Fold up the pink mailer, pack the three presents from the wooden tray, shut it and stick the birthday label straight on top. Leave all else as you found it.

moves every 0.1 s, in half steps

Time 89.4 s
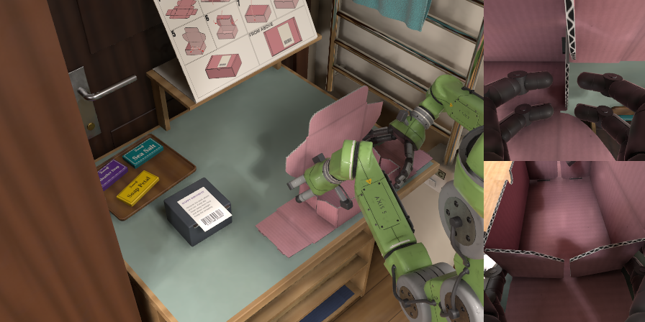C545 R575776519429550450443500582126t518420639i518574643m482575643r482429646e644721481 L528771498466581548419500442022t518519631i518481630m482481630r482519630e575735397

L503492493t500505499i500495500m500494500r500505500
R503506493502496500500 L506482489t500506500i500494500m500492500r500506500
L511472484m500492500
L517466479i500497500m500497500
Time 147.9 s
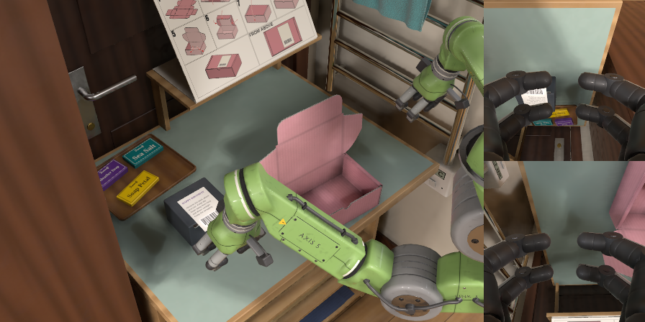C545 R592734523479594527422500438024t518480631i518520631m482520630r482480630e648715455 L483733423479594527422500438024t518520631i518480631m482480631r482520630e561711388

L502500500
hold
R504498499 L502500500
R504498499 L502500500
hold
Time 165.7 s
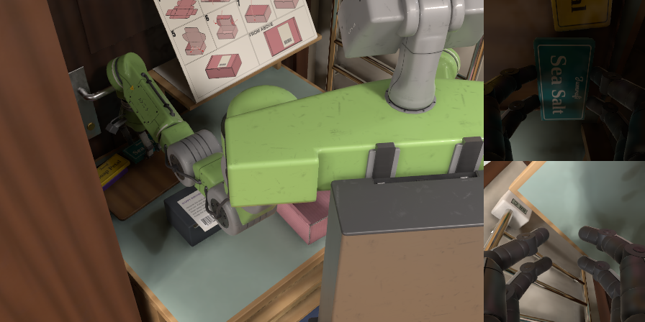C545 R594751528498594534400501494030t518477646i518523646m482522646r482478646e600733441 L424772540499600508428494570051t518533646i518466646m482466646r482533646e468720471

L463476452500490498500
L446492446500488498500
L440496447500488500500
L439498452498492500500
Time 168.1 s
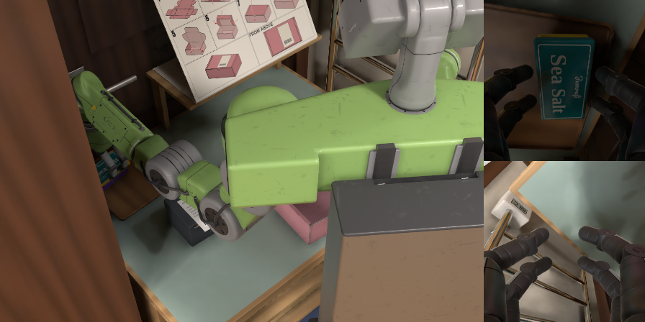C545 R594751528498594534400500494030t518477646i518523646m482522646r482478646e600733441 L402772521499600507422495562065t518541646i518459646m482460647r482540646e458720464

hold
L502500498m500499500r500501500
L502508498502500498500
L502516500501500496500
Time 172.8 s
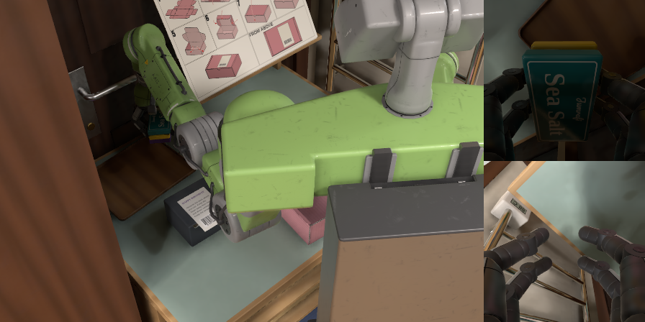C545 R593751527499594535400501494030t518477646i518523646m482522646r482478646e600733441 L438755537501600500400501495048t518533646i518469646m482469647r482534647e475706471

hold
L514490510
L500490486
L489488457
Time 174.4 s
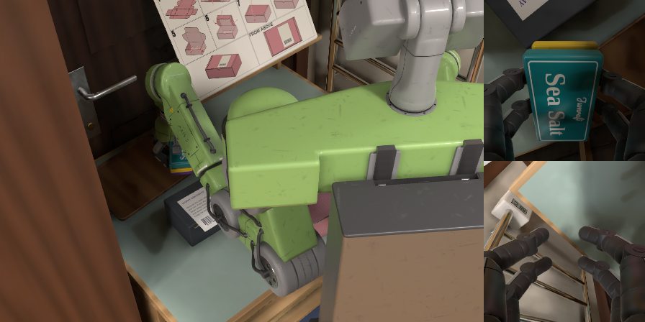C545 R594751528498594534400500494030t518477646i518523646m482522646r482478646e600733441 L453754509499599514400500494048t519533646i518469646m482469647r482534647e491723440

B500499501
B497495506
B491488516
B485479528
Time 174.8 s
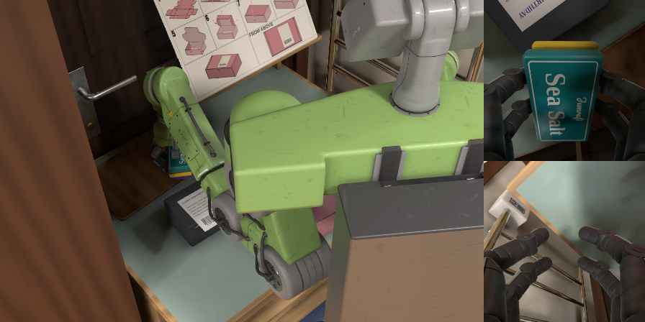C545 R593751528498594534400501492030t518477646i518523647m482522646r482478646e602733441 L453754506499599513400501492048t519533646i518469646m482469647r482534647e492723437

B480470539
B475462548
B471455557
B468449564
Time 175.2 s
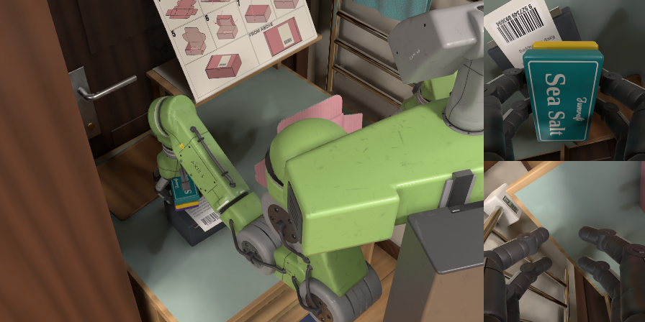C545 R592751523493594534402501478030t518477646i518523647m482522646r482478646e612733438 L457754481497599513402500478048t519533646i518469646m482469647r482534647e505723419

B466445570
B465444572
B464443573
B464443573
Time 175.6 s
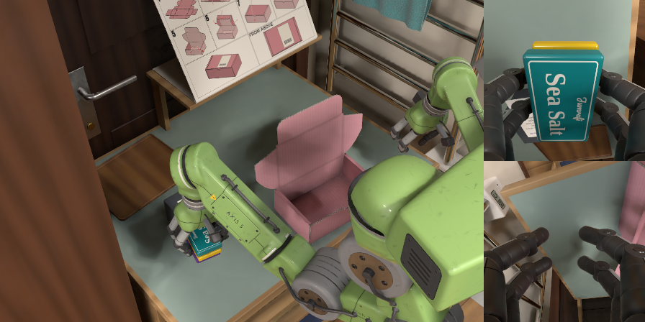C545 R591751515485594531411501455030t518477646i518523647m482522646r482478646e629733438 L470754442494599512411500455048t519533646i518469646m482469647r482534647e528723396

B466446570
B469450565
B471454558
B475461550
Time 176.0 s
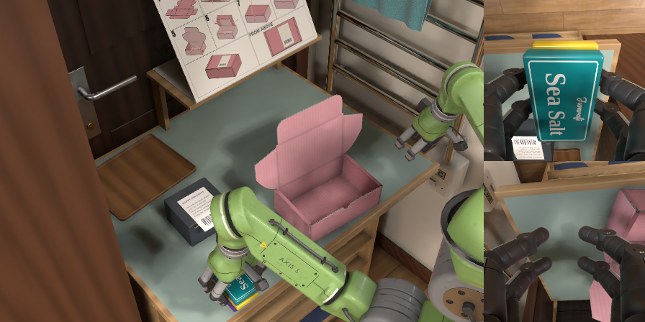C545 R592751509480594528420500441030t518477646i518523646m482522646r482478646e644733440 L485753417492599511419500441048t519533646i518469646m482469647r482534647e553723380

B479469541
B485478530
B490486518
hold
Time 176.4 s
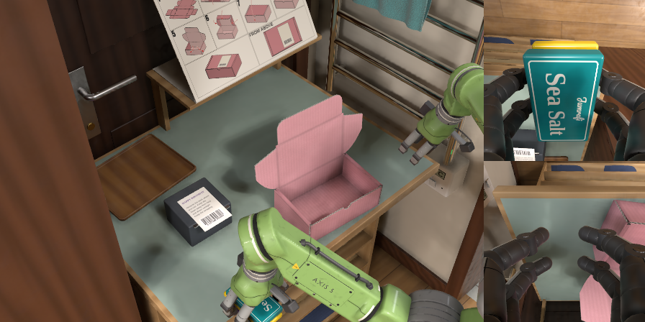C545 R593751506477594526426500433030t518477646i518523646m482522646r482478646e651733442 L496753404491599510426500433048t519533646i518469646m482469647r482534647e566723373

hold
B500500500
R500494498 L500494498
R506482499e500484500 L506478497e500482500
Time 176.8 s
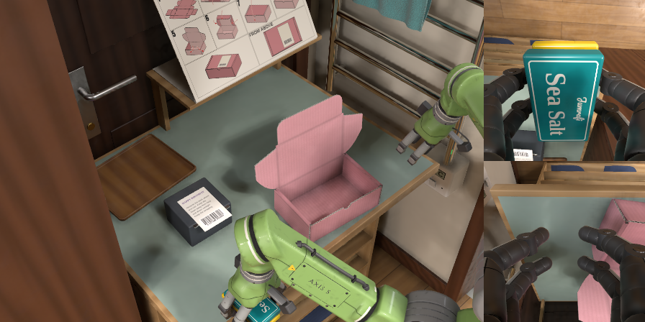C545 R592751506477594526426501433030t518477646i518523647m482522646r482478646e651733442 L494753404491599510426500433048t519533646i518469646m482469647r482534647e567723373

R506466499e500468500 L506462499e502466500
R504452499e498454500 L504452499e498456500
R502446498e498450502 L502446500e496454503
R500446498e498450502 L500444500e496454501
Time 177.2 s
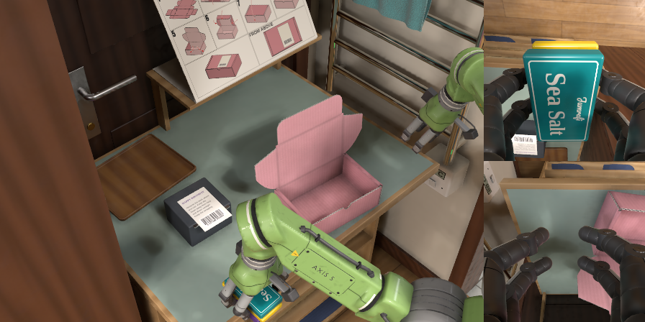C545 R593742506477594526426501433030t518477646i518523647m482522646r482478646e651724442 L495744404491599510426500433048t519533646i518469646m482469647r482534647e567714373

R500452500e498452502 L500450500e498454500
R502454500e500454500 L502452500m500519495e500454500
R504454499e500456500 L504454497e500456500
R504456499e500458500 L504456497e500458500
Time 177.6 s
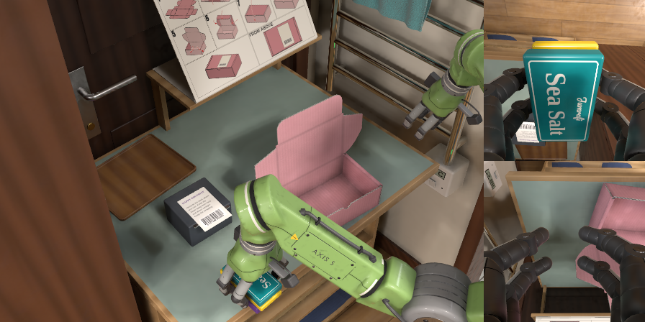C545 R593731506477594526426501433030t518477646i518523647m482522646r482478646e651714443 L495734404491599510426500433048t519533646i518469646m482469647r482534647e566704373

R502466498e500464500 L504466499e504460499
R502482498e502478498 L502480500e504474499
hold
hold
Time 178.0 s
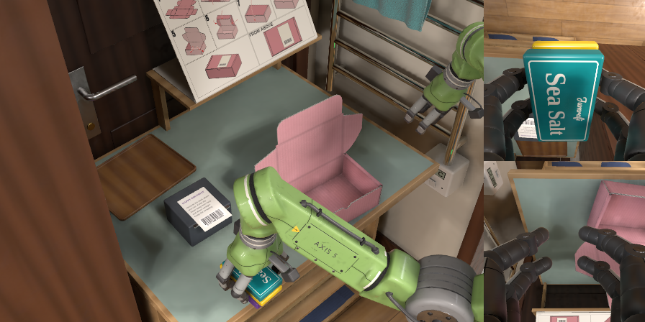C545 R593727506477594526426500433030t518477646i518523647m482522646r482478646e652709442 L495730404491599510426500433048t519533646i518469646m482469647r482534647e567699373

hold
R502498500
hold
L512506522500502500500
L526520556500504500500
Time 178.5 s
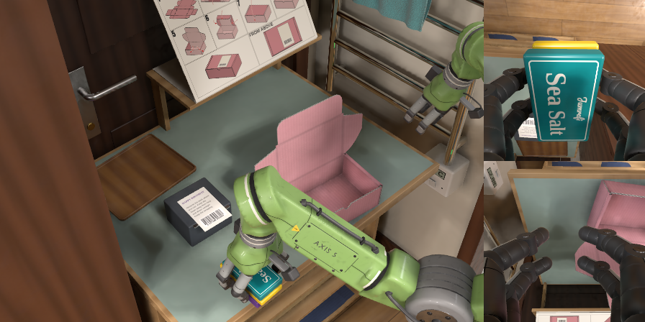C545 R593727506477594526426500433030t518477646i518523647m482522646r482478646e652709442 L496730406491599510425500433048t518533646i518469646m482469647r482534647e567699374

L534528577498506500500
L536530581498506500500
Re500498500 L536530581498506500500e500522524
L536530581500506498500
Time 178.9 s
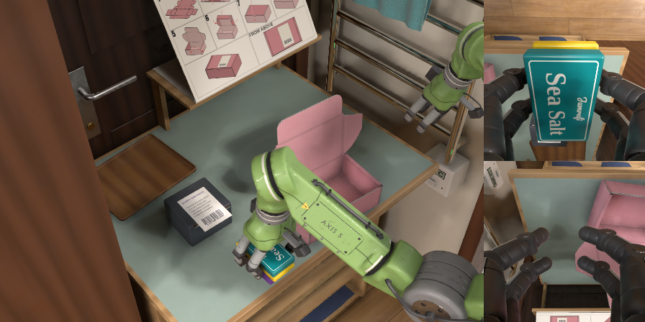C545 R593727506477594526426501433030t518477646i518523647m482522646r482478646e652709442 L503737423492599509423499437048t519533646i518469646m482469647r482534647e568703378

L534528579500506498500
L534528577500506500500
L536530579500506500500
L536528579500506500500
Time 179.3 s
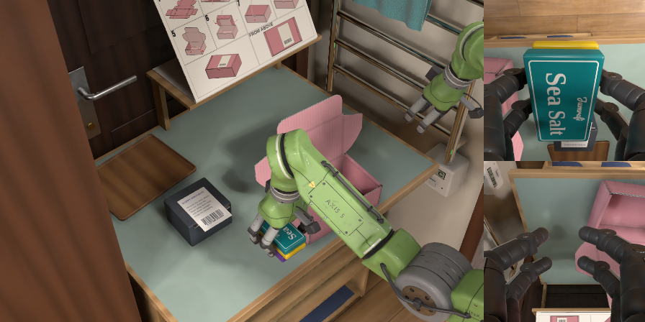C545 R593727506477594526426501433030t518477646i518523647m482522646r482478646e652709442 L510744440493599508420499440048t519533646i518469646m482469647r482534647e568705385

L536528579500506500500
L534530579500506500500
L536528579500506500500
L538526579500506500500
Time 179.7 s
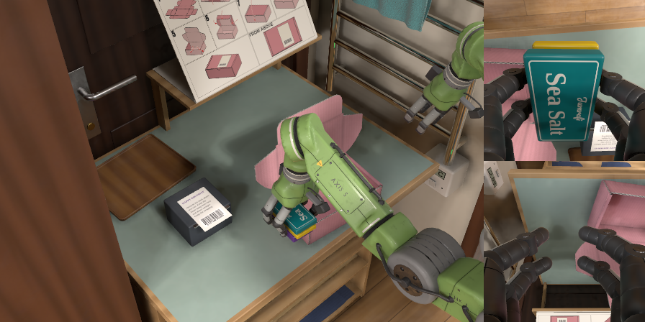C545 R593727506477594526426501433030t518477646i518523647m482522646r482478646e652709442 L517751458494600506417498444048t519533646i518469646m482469647r482534647e567706394

L542520578
L548516577
L551512574
L553508574
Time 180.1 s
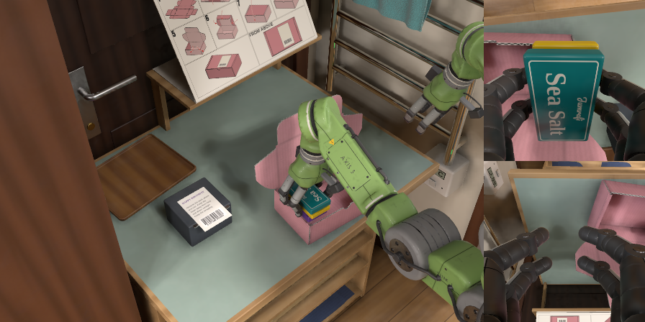C545 R593727506477594526426500433030t518477646i518523647m482522646r482478646e652709442 L527756475494600506416498445048t519533646i518469646m482469647r482534647e568705404

L555506574
L555506572
L545506561
L534502547
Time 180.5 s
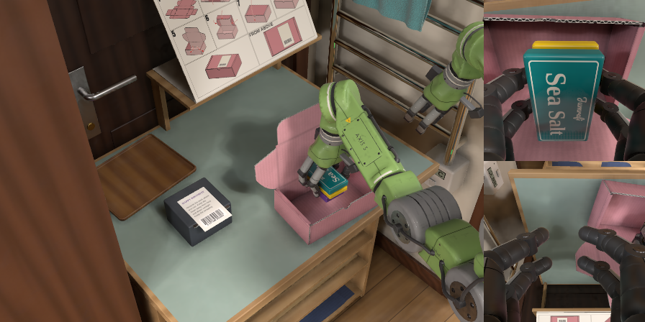C545 R593727507477594526426500433030t518477646i518523647m482522646r482478646e652709442 L538758490493600506416498445048t519533646i518469646m482469647r482534647e570702414

L521500525
hold
hold
L499496496
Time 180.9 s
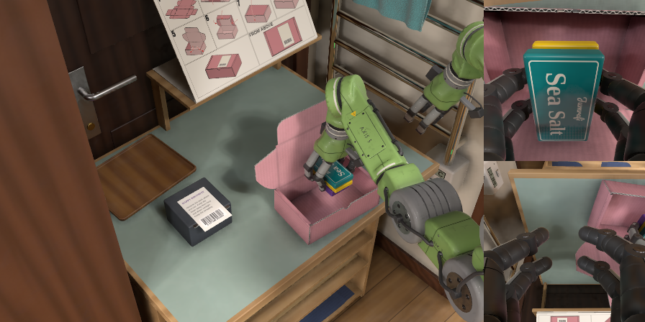C545 R593727507477594526426500433030t518477646i518523647m482522646r482478646e652709442 L541758494493600507416498445048t518533646i518469646m482469647r482534647e570701417

hold
hold
L497498496
hold
hold
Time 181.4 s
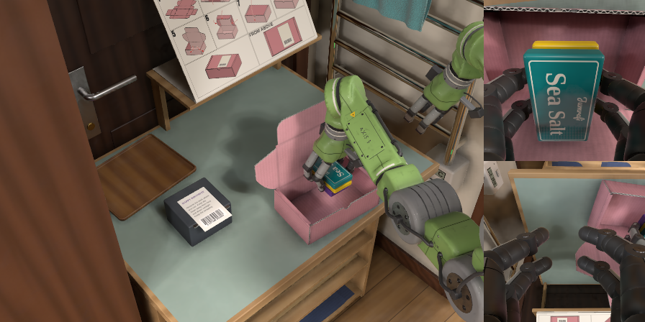C545 R593727507477594526426500433030t518477646i518523647m482522646r482478646e652709442 L540758493494600507416498445048t518533646i518469646m482469647r482534647e570701416

L502530498
L502564498
L502576498
L500568498
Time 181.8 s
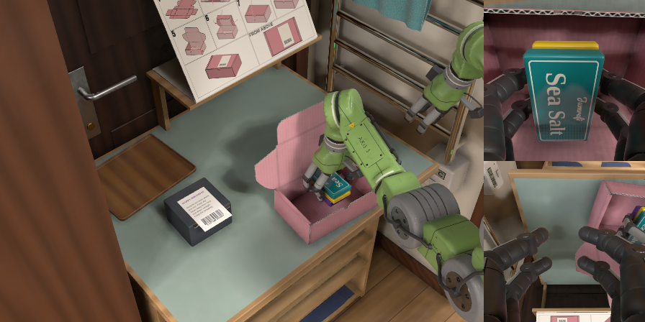C545 R593727506477594526426500433030t518477646i518523647m482522646r482478646e652709442 L540769494494600506416498445048t518533646i518469646m482469647r482534647e570705417

L500552498
L500536498
L501522496
L501516496t500489498i500515497m500514497r500484497
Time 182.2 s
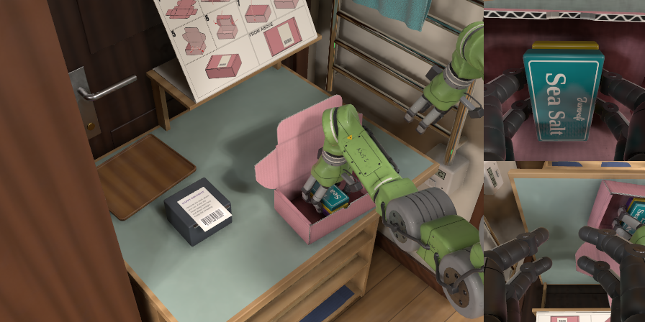C545 R593727507477594526426500433030t518477646i518523647m482522646r482478646e652709442 L540778494494600506416498445048t518533646i518469646m482469647r482534647e570707417

Lt500496499i500505499m500505499r500494499
Lt500501500i500499500m500499500r500501500
Li500499500m500499500
Lt500502500i500499500m500499500r500502500
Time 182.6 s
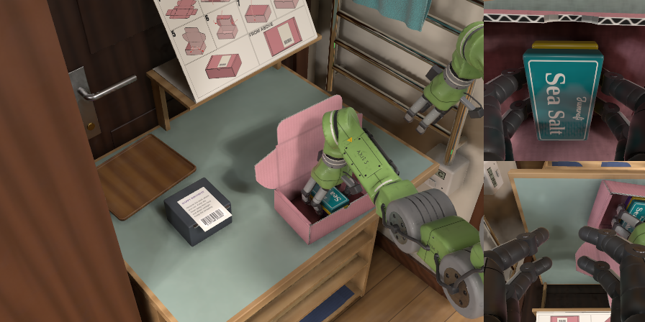C545 R593727507477594526426500433030t518477646i518523647m482522646r482478646e652709442 L540779494494600507416498445052t519535646i518467646m482467647r482535647e570708417

L502498498t500502500i500498500m500498500r500502500
Lt500506500i500494500m500493500r500506500
Lt500507500i500492500m500491500r500506500
Lt500504500m500493500r500504500
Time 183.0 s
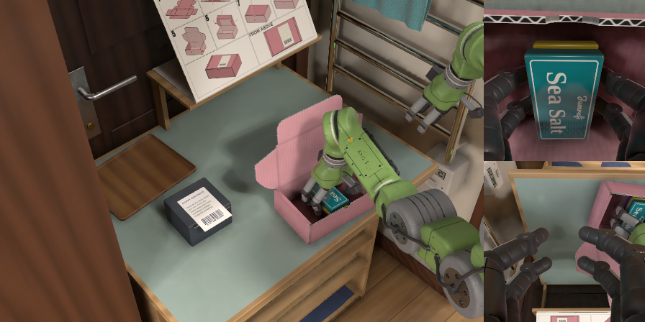C545 R593727506477594526426500433030t518477646i518523647m482522646r482478646e652709442 L540779494493600507416498445059t519539646i518463647m482463647r482539647e570708417

hold
L500492498i500499500
L500466498
L502436498
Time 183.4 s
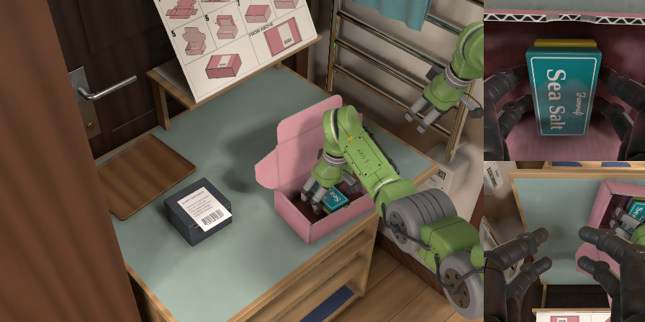C545 R593727507477594526426500433030t518477646i518523647m482522646r482478646e652709442 L540776494493600507416498445066t519541646i518459646m482459647r482541647e570707416

L502418498
L500418498
L499446496
hold
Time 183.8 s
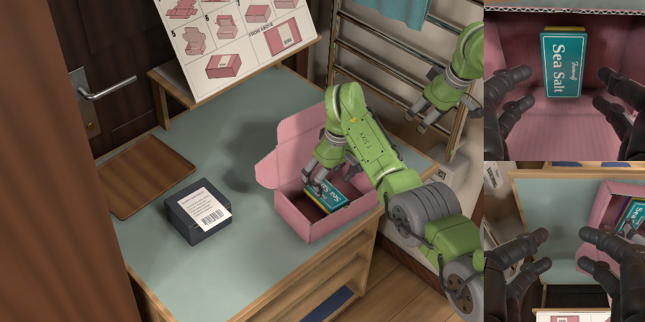C545 R593727506477594526426500433030t518477646i518523647m482522646r482478646e652709442 L540762494493599508416498445066t519541646i518459646m482458647r482541647e570702416

hold
hold
R479502508505468493500e498498502 L483468483500532502500t500497500i500503500m500503500r500497500e494506491
R456504516508436488500 L464438466501562506500t500492500i500508500m500508500r500492500
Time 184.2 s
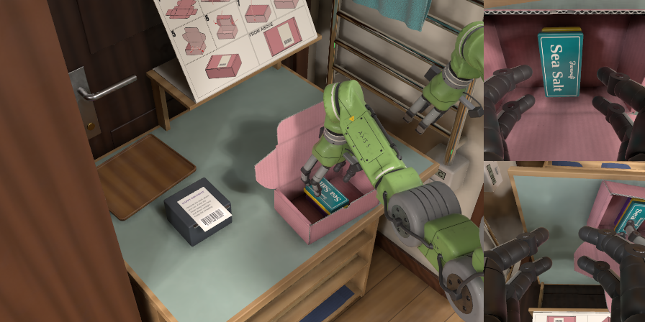C545 R592727507477594526428501431030t518477646i518523647m482522646r482478646e651708443 L540761493494600507415498447066t519541646i518459646m482458647r482541647e570703415

R447504519508424486500 L452426459502574510500t500488500i500512500m500512500r500488500
R445504520510422486500 L449430462500576510500t500488500i500512500m500512500r500488500
R445506520510422486500 L448440470501576508500t500489500i500512500m500512500r500488500
R445506520510422486500 L449450476503576508500t500496499i500506499m500506499r500494499
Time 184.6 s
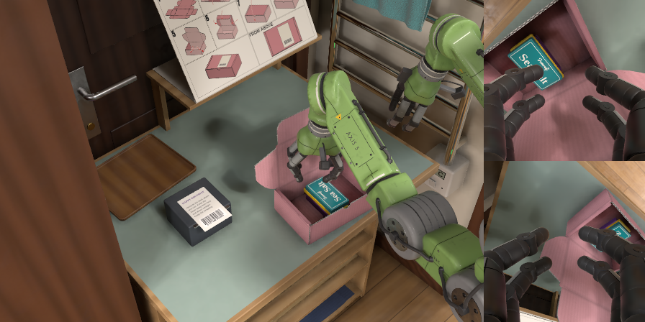C545 R579729512475596516483512402030t518477646i518523647m482522646r482478646e642706452 L528745485493599513401492506039t519527647i518472647m482472647r482528647e566702410

R447504521510422488500 L448458479505576507500t500499500i500501500m500502500r500498500
R447504523510424488500 L446460481505576507500t500499500i500501500m500502500r500498500
R446504530510432490500 L445462485505576507500t500494499i500509498m500509498r500491498
R448504537509446492500 L443464487507574507500t500499500i500502500m500502500r500498500
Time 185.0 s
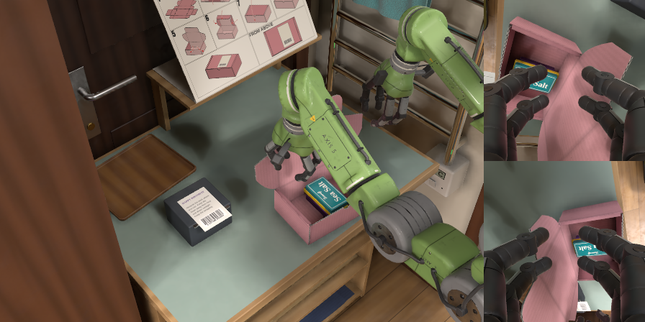C545 R569731516478597510533517407030t518477646i518523647m482522646r482478646e631703462 L518737482496598520416486553034t519525646i518474646m482475647r482525647e559701409

R456504540505468495500 L443468500507564507500t500498500i500504500m500504499r500496499
R468502538 L446476515505552505500t500501501i500498501m500498501r500503501
R484500523 L458488528503530504500
R497498509 L471496531
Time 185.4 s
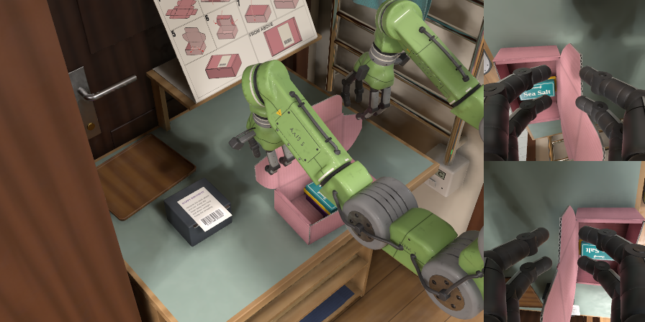C545 R560732525479598508551517416030t518477646i518523647m482522646r482478646e624700469 L505732485503597524448481583029t519523647i518478646m482478646r482522646e550695413

L487498520m500499500
L499498506
hold
hold
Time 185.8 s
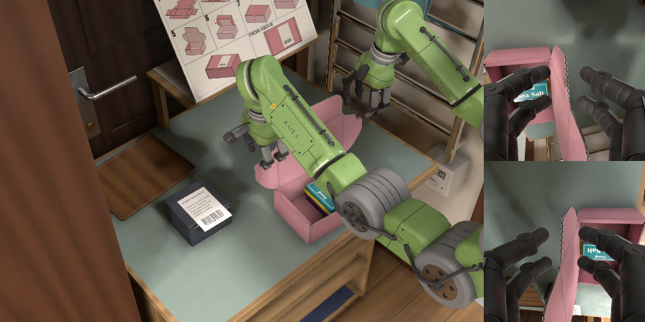C545 R561732525479597508551518416030t518477646i518523647m482522646r482478646e624700469 L503732488502597524448480583029t519523647i518478646m482477646r482523647e548694415

L502500498500500500500
hold
R498512500t500501500i500499500m500499500r500501500 L502510502t500499500i500501500m500501500r500499500
R494532501t500504499i500493499m500494499r500506499 L503532508500498500500t500495498i500506498m500507498r500493498
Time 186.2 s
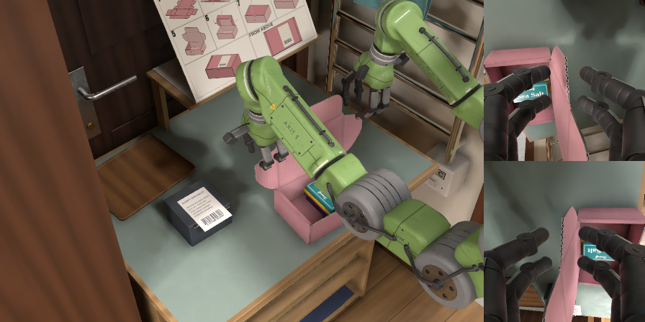C545 R560733525479597508551518416030t518477646i518523647m482522646r482478646e624701469 L503733488503597524448481583029t519523647i518478646m482477646r482523647e548694415

R492542501500502500500t500502500i500498500m500499500r500502500 L502542510498496500500t500498500i500501500m500502500r500498500
R492538501t500504500i500495500m500496500r500504500 L501538508t500496500i500504500m500504500r500496500
R494526501t500503501i500496501m500497501r500504501 L503526506t500497501i500502501m500503501r500497501
R498514498500500500500t500504500i500496500 L502514502t500496501i500503501
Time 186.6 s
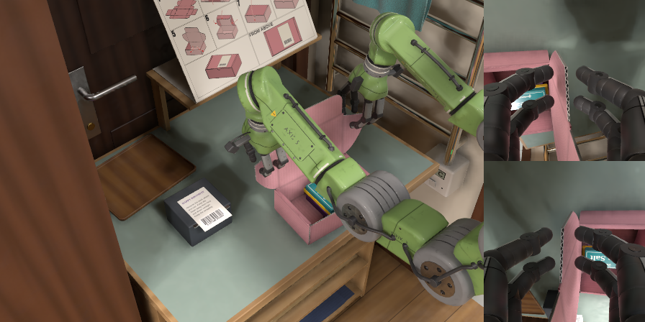C545 R558741526479597508550518415020t518481646i518518647m482518646r482482646e624704469 L503741490502597523447482583021t519518646i518481646m482482646r482518646e548697416

Rt500505500i500495500m500496500r500505500 L502504500t500496500i500504500m500504500r500496500
R504500497t500505500i500494500m500495500r500506500 Lt500495500i500504500m500505500r500495500
Rt500505500m500495500r500506500 Lt500494500i500505500m500505500r500495500
Rt500505500i500495500m500495500r500505500 Lt500495500i500504500m500505500r500495500
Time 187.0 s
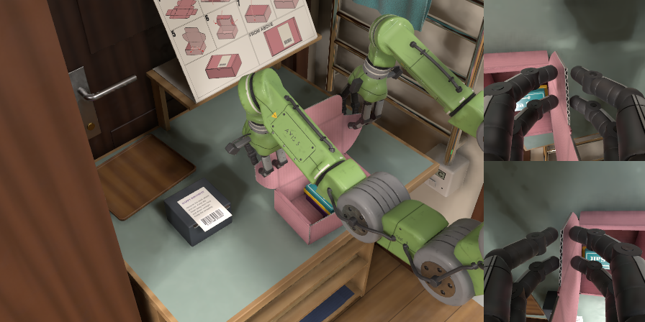C545 R558742526479597508550518415009t518487647i518512647m482514647r482488647e624704469 L503742491502597523447481583011t519513647i518486646m482487647r482513647e549697416

R503498493502512500500t500505500i500494500m500495500r500506500 L507498493502488500500t500495500i500505500m500505500r500495500
R507498483504532501500t500505500i500494500m500495500r500506500 L513498483503468504500t500495500i500505500m500505500r500495500
R513500469502558502500t500505500i500495500m500495500r500505500 L522500476500440502500t500495500i500505500m500505500r500495500
R513500459498584502500t500502499i500497499m500497499r500503499 L531498470500412498500t500500499i500505500m500501500r500495500
